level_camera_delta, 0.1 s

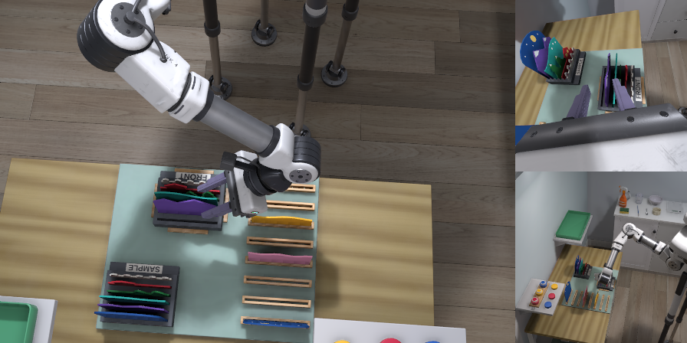R -98 1090 294, -76 63 -15, -19 1 98, 42. Base. Camera 1234, 0 95 31, 100 0 0

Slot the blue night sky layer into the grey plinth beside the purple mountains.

R507495494501480496500 B500500500
